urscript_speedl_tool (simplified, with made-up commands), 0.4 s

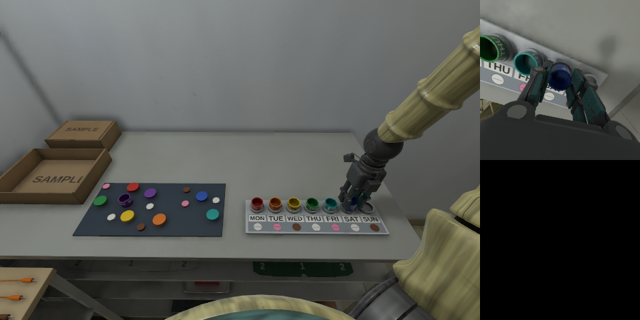R 367 578 442, -1 100 -1, 100 1 10, 36. Base. Head -24 42. Camera 639, 0 67 74, 100 0 0

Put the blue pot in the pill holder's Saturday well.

speedl(in_tool([0.000, -0.001, 0.013, 0.00, 0.00, 0.00]), a=5)
rq_move(195)
set_base([0.000, 0.000, 0.000])
set_head([0.00, 0.00])
